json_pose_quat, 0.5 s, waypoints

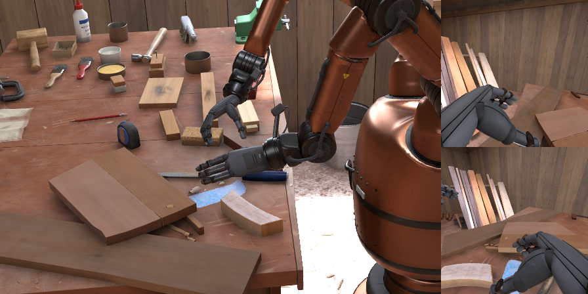R 505 -39 146, -19 73 -66, 96 27 1, 70, tips 13 -2 105, 18 80 105, 3 81 105, -10 81 102. L 520 245 232, 63 -56 -54, -73 -65 -18, 70, tips 13 2 105, 18 -81 106, 3 -81 105, -10 -81 102. Camera 462 1541 985, 3 -88 -48, -100 -1 -6
{"right": {"position": [0.505, -0.039, 0.146], "rotation": [0.327, -0.550, -0.725, -0.256], "gripper": 0.070, "thumb": [0.013, -0.002, 0.105], "index": [0.018, 0.080, 0.105], "middle": [0.003, 0.081, 0.105], "ring": [-0.010, 0.081, 0.102]}, "left": {"position": [0.520, 0.245, 0.232], "rotation": [0.121, 0.782, -0.398, 0.464], "gripper": 0.070, "thumb": [0.013, 0.002, 0.105], "index": [0.018, -0.081, 0.106], "middle": [0.003, -0.081, 0.105], "ring": [-0.010, -0.081, 0.102]}}

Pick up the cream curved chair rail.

{"right": {"position": [0.499, 0.060, 0.094], "rotation": [0.322, -0.404, -0.822, -0.241], "index": [0.018, 0.081, 0.105]}, "left": {"gripper": 0.071, "index": [0.018, -0.082, 0.106], "middle": [0.003, -0.081, 0.104]}}
